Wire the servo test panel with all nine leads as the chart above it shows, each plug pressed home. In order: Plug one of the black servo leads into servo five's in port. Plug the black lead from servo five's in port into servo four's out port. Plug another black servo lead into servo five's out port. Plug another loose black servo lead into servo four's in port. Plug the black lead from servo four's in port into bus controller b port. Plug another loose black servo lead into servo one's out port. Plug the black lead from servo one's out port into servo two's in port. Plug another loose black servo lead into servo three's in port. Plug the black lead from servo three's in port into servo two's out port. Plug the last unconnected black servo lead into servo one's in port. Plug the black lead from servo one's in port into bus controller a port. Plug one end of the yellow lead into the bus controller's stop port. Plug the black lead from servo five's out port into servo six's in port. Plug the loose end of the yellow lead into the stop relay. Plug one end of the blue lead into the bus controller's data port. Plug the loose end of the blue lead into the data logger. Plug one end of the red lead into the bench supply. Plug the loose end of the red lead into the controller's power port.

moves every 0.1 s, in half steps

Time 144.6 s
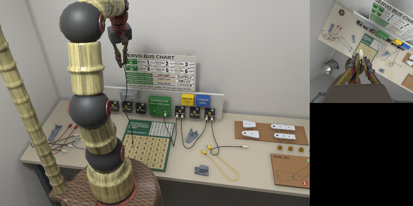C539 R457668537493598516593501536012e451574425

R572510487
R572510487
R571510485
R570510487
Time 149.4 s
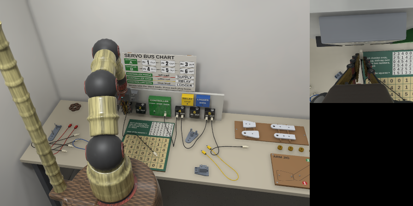C539 R443790593503598517598500480012e445643510

R502536508
R502522504
R502514501
hold
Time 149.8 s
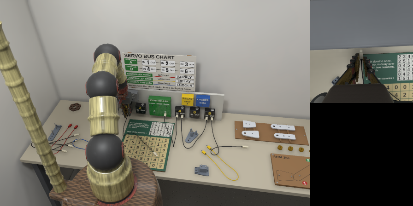C539 R443796595503598518598501480012e445648512

hold
hold
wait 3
R501496496
hold
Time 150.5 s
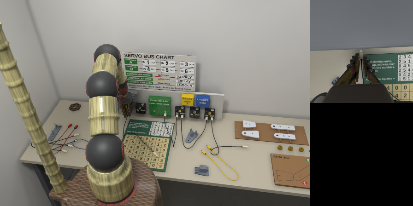C539 R443797595503598518598501480012e445649513

hold
hold
R502494501500498500500
R502494504500496500500
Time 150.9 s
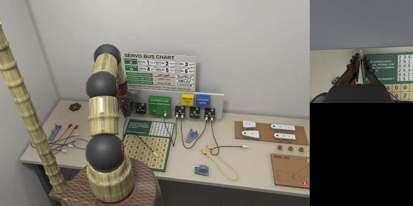C539 R443796595503598518598500481012e445649513

R502496508
R503496509
R504496512
R505494513
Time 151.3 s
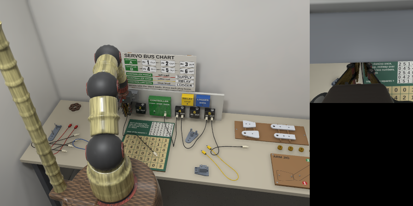C539 R443797597503598517598500482012e445650513

R504494515
R505494518
R505496518
hold
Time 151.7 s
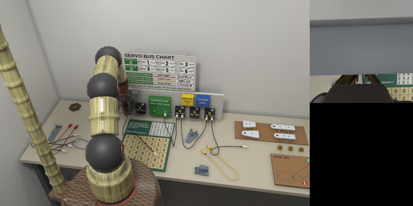C539 R444797599503599516598500482012e445652514

R502494504
R500494500
R501494498
hold
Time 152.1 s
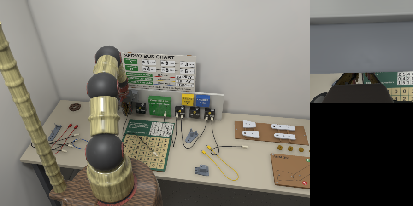C539 R444797599503598517598500482012e445651514

hold
R501494498500500500514
R501494498500500500509
hold
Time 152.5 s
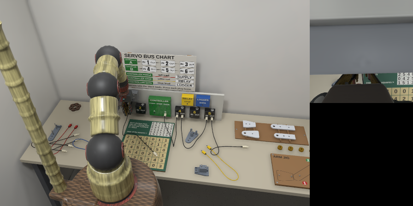C539 R444796599503598517598500482015e445651514

hold
hold
hold
hold
hold
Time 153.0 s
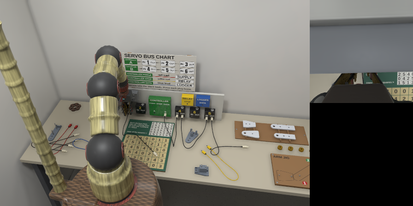C539 R444796599503598517598500482021e445651514

R502484494
R501462484
R506450470501506498500
R516454455500516500500
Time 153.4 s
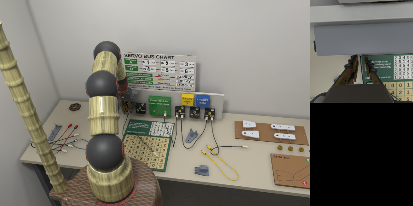C539 R444790595504598518598500479021e445645511

R525470449500526500500
R528484452500534500500
R526494452497538501500
R525496457498538499500
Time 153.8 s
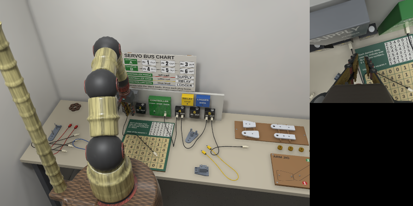C539 R450787585507598516590501456021e447638507

R524494458500538500500
R523496455500538500500
R524494458500538500500
R523496460498540499500
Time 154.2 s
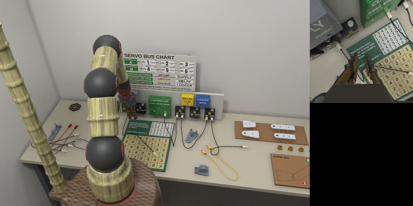C539 R454787577511598514574501433021e448634504

R522498461498540499500
R522498461500538500500
R522496461500538500500
R522496461500538500500
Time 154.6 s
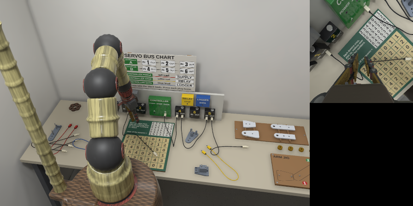C539 R459787570514598510553501415021e449633502

R520496463500538500500
R520498463498538499500
R520496463498540499500
R519496462500540500500
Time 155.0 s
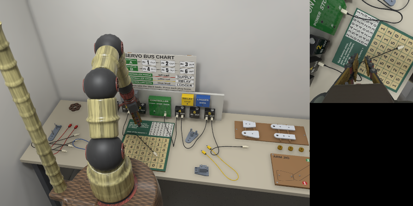C539 R463787562517598505527500404021e450632500

R519496462500538500500
R520496460500538500500
R520496463500538500500
R520496463500538500500
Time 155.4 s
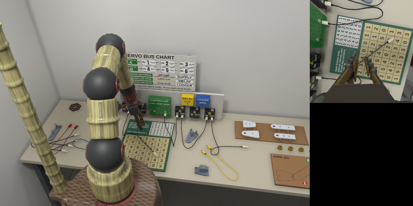C539 R467787555517599501500501400021e452630497

R520498463500538500500
R520498463500538500500
R520498463500540500500
R520496460500540500500
